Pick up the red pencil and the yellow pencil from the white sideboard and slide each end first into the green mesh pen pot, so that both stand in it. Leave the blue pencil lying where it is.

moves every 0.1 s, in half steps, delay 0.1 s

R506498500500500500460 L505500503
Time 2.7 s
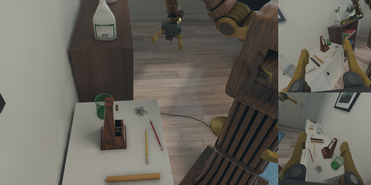C543 R526620452474505403404488525100e535546482 L582614335421504561561496579100e690563302

R509512498504498499460
R506520487509498498460 L507502498
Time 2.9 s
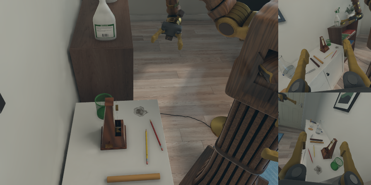C543 R527620451474505403404488525094e535546481 L582614335421505561561496579100e689563302

R499538467516496496463 L507502498500500500500
R490556444526494495500e482502458
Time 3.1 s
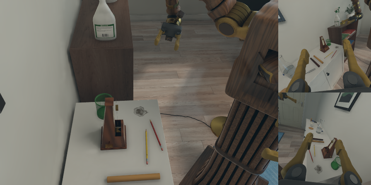C543 R526621450475507403404488524057e535546481 L582614335421505561561496579100e690563302

R485576424535492495500e466508425
R481588408543490495500e466508408 L505502497
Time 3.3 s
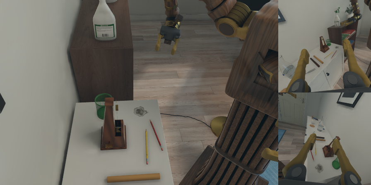C543 R525626445477514404403488522050e534546479 L582614335421505561561496579100e690563302

R481596400545490493500e469510405
R482598398547492494500e477508407
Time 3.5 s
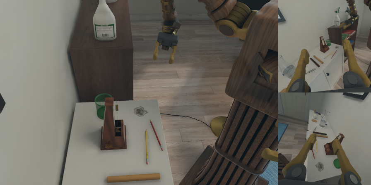C543 R523633438480526405402487517050e531546472 L582614335421505561561496579100e690563302

R482600398549494494500
R482598398551494495500
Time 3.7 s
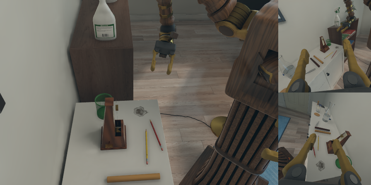C543 R521640429482538409402487514050e530546465 L582614335421505561561496579100e690563302

R482598398550496497500
R480598397550496497500e488528375
